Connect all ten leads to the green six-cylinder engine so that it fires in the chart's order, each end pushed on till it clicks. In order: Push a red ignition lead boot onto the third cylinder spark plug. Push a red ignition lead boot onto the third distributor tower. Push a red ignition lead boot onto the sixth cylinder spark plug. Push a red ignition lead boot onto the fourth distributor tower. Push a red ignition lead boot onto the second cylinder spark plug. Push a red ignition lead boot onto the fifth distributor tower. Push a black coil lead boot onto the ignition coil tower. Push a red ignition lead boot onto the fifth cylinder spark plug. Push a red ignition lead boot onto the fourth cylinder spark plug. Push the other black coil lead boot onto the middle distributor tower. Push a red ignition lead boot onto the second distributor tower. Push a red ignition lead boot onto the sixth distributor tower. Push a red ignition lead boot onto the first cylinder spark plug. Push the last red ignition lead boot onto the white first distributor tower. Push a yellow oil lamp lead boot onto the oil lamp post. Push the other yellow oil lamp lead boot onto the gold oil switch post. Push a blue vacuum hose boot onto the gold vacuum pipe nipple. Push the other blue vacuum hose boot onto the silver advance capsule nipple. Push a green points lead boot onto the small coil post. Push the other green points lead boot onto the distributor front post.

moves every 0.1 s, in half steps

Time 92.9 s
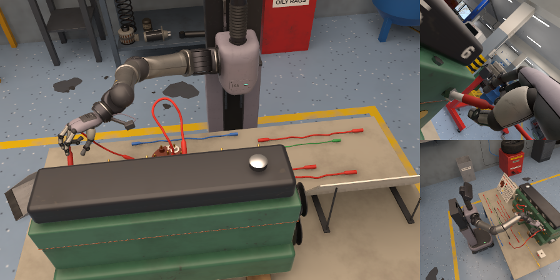C547 R402690427459581458433442453015t517517604i517561605m504529564r489561602e431696527

R521472503
hold
hold
hold
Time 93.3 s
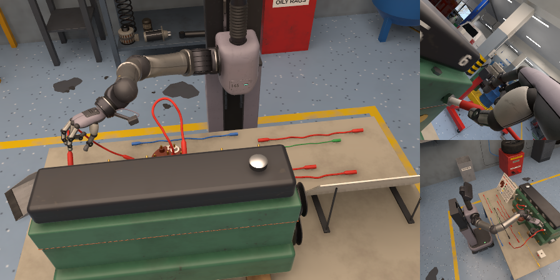C547 R405687427459581458433442453015t517517604i517561605m504529564r489561602e432694527

hold
hold
R504530531511490497500t495502500i503498500m500503517r501484491
R504562558525480493500m501526540r502471465
R504588585535472491500i502498500m501529538r502476458
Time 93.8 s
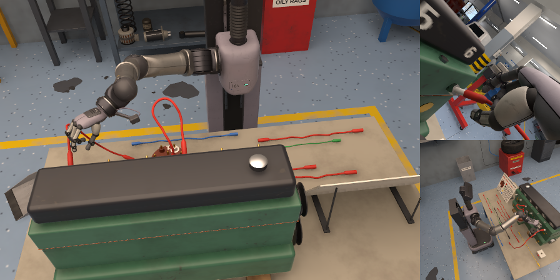C547 R405690430462583460435445448015t514519604i520560605m504532582r490544591e429696530

R504598593539468490500m501522521r501490466
R507602596541466488500m501513506r501499487
R509604597540466485500m500505502r500500495
R507604596539464484500r500500497
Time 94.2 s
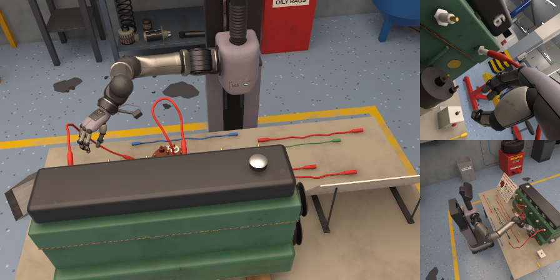C547 R406708446474593474444464426027t512519604i520559605m505558605r492534558e419704542

R507606596540464483500
R507606596539462481500
R507606596537462480500
R506606597536462479500
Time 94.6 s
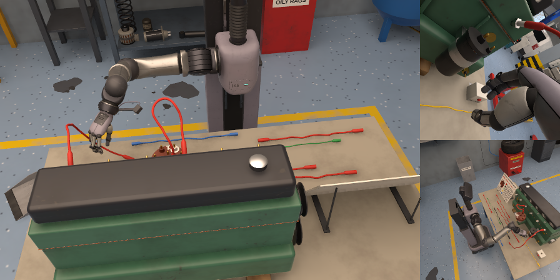C547 R407725462487599490458485411027t512519604i520559605m505559605r492534556e415715554

R506606597534462477500e489558571
R506606595533462476500
R506606595531464474500
R506604595530464473500
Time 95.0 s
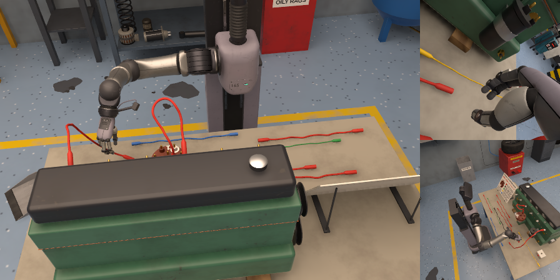C547 R408739475499600504474503404027t512519604i520559605m505559605r492534556e414724565

R504598590529464475500
R504572566520474481500
R503542538
hold
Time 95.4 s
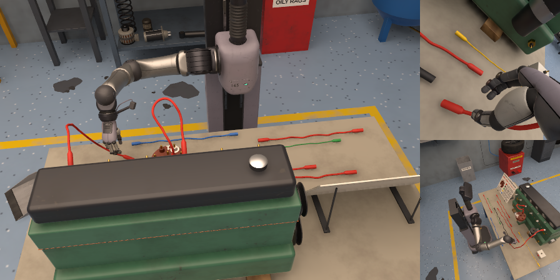C547 R409752487509598516490517402027t512519604i520559605m505559605r492534556e414729572

hold
R501500501
hold
R503502500t500498500i500502500m500502500
R511520502506502497500
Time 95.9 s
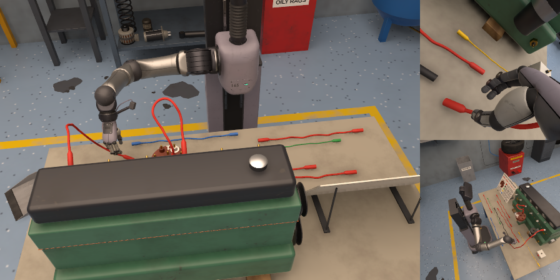C547 R409753487509598517491518402028t512519604i520560605m505560605r492534556e415730573

R517544505510506495500m500502500
R523560507514510494500
R523566507514510494500
R517558508510508495500
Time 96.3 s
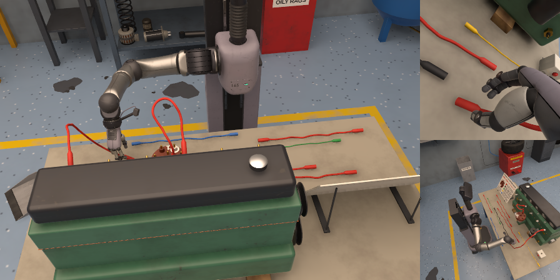C547 R412762489513596523487525404031t512518604i520561605m505561605r492534556e415730573

R510550509507506498500
R502540510
R498534511
R496524507
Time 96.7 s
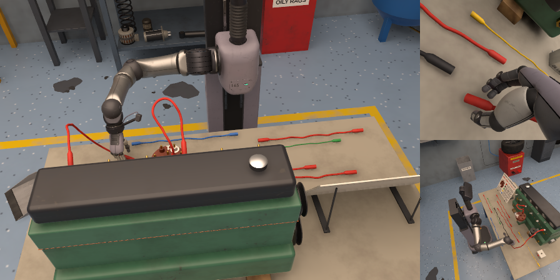C547 R413768490514596525485527405031t512518604i520561605m505561605r492534556e415730575

hold
hold
hold
hold
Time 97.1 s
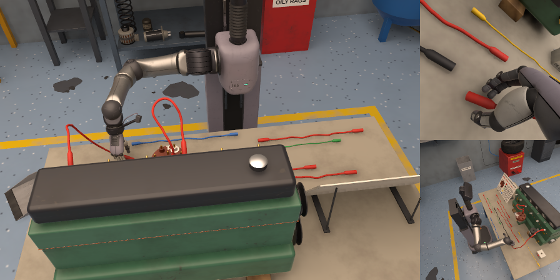C547 R412770490514596525485527405031t512518604i520561605m505561605r492534556e415731575

Rt501506500i498494500m498494500r500499495
Rt501514500m498492500
Ri498494500m499492500r500498495
Rt502514499i499494500
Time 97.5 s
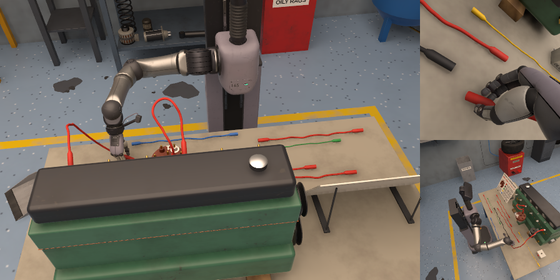C547 R412770490514596525485527405012t513529604i518555606m504553606r492532550e415731575

hold
Rt501512497i500495499
Rt501516495i500492498m499497498
Rt502520493m499496498
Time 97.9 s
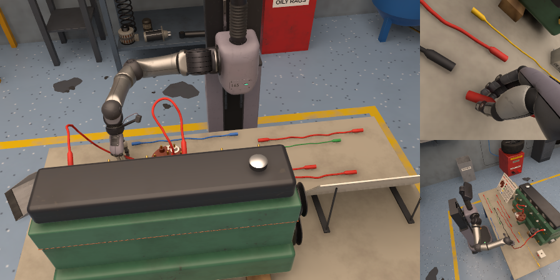C547 R412769490514596525485527405009t513533605i518554606m503554606r492532550e415731575

Rt502522491m499494497
Rt502522490i499492498m500492496
Rt501521491m501490495
hold
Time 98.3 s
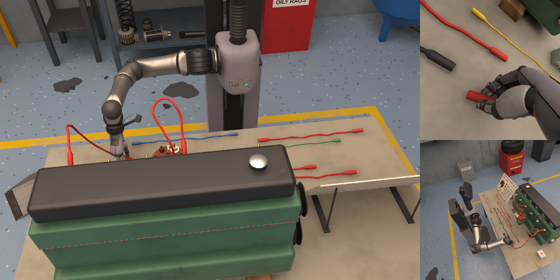C547 R412769491514596525485527405008t514535604i518556607m502555606r492532550e415731575

hold
hold
R503478500499498499500t497502499m502497500
R504456498497494497500t497504497m502495499
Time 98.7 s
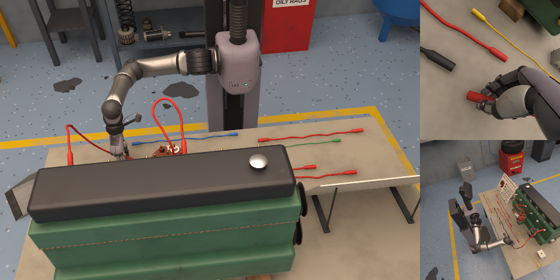C547 R412768491514596525486527405009t512533605i518555606m503555606r492532550e415731575

R510436495491488495500t497505496m503493498
R514428494488480492500m502491497
R519426491483472489500t501513494m501490496
R521426489481464488500t503519493m499491496
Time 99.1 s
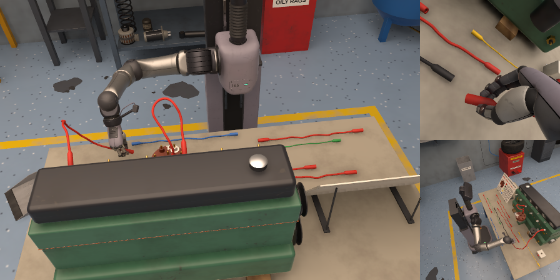C547 R414758489516597520497521402009t510530604i518551606m506552606r492532550e415730574

R522428488477460487500
R525428488477460487500
R525428488477460487500m499500499
R525430488478462488500m498499499
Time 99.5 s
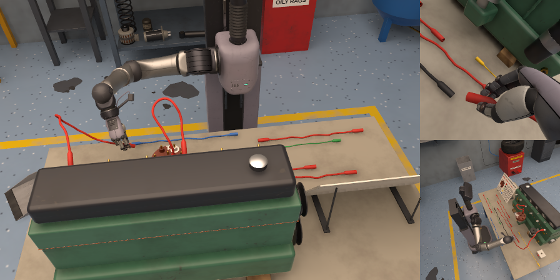C547 R418747487519597512519508402009t512533604i518554606m504555606r492532550e415730572

R518448492483470492500i499492498m498498498
Rt501514494i499490497m499494497
R504486498m500492497
R504494498499498499500i500489497m501492497
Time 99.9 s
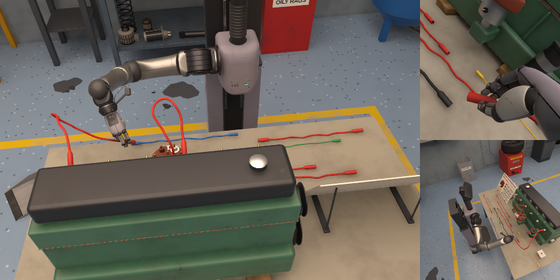C547 R419742486521597508529502404008t511534603i517555606m501555606r492532550e414729571

hold
hold
hold
hold
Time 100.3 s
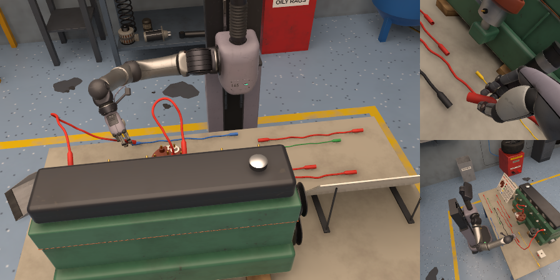C547 R420742486521597508529501404008t511534603i518554606m502554605r492532550e414729570

hold
hold
B502494500
B507482500
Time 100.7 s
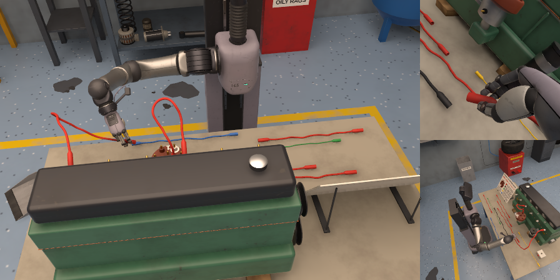C547 R419741486521597508529501404008t511534604i518554606m502554605r492532550e414729570

B513467499
B517455498
B519448498
B519450499
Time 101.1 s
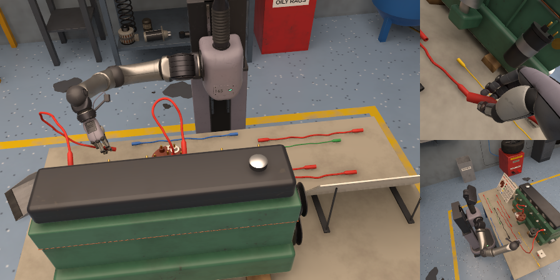C547 R400742477521597508529501404008t511534604i518554606m502554605r492532550e398729563

B516458499
B511472499
hold
hold
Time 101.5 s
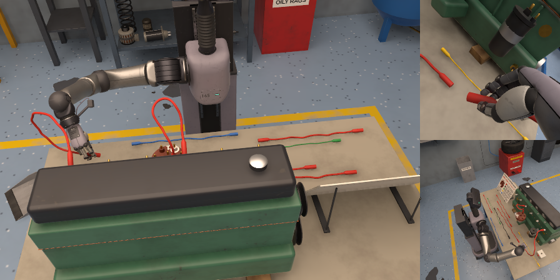C547 R390742472522597508529502404008t511534604i518554606m502554605r492532550e386729557

hold
hold
hold
hold
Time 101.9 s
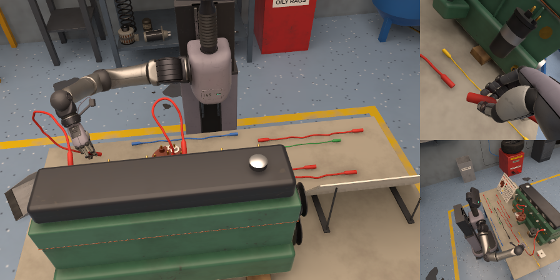C547 R391742473521597508529501404008t511534604i518554606m502554605r492532550e386729557

hold
hold
R504496498499498499500
R517484491491488498500
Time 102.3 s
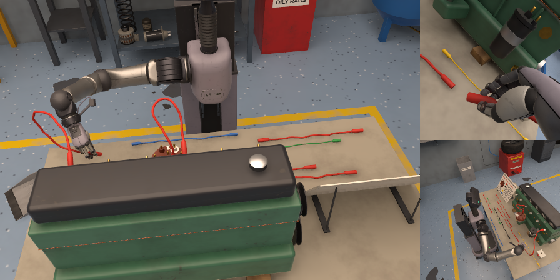C547 R391742473522597508529501404008t511534604i518554606m502554605r492532550e386729557

R533470481483474495500
R548458474477464495500
R554454471473458494500
R555452469473458494500
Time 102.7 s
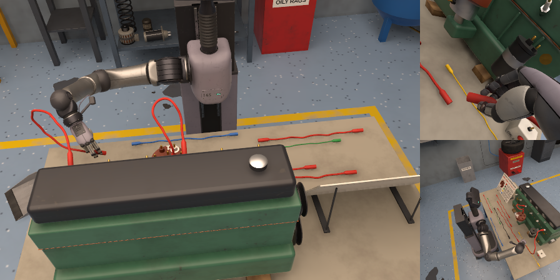C547 R398736469523597500546489412008t511534604i518554606m502554605r492532550e386727554

R555450469471458493500
R557450468470458494500
R557450468470458494500
R557452468470458497500
